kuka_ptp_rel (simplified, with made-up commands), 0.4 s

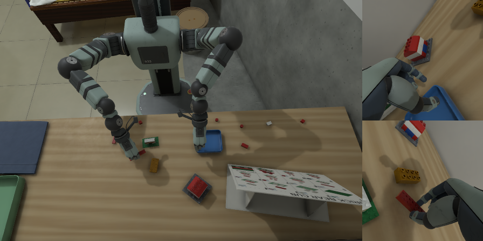R joints 122 24 56 87 38 -5 -48, 611 -82 46, 4 3 -100, 88 47 5, 4, tips 12 28 104, 13 52 105, 5 37 58, -9 34 52. L joints 140 27 36 104 40 2 -19, 580 195 63, 6 0 -100, -100 -1 -6, 21, tips 12 -16 104, 13 -63 105, 6 -36 62, -8 -34 55. Torso joints 534. Base. Camera 911 158 1037, -42 -3 -91, 2 100 -4

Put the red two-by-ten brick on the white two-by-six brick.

R: PTP_REL {A1 4.86, A2 -8.04, A3 6.66, A4 11.24, A5 17.32, A6 9.80, A7 30.04}
R: GRIP(0.0)
R: SET_ring({ring_x 0.0, ring_y 1.0, ring_z -2.2})
L: PTP_REL {A1 -0.12, A2 -0.10, A3 0.00, A4 -0.16, A5 -0.03, A6 -0.05, A7 -0.02}
L: GRIP(21.2)
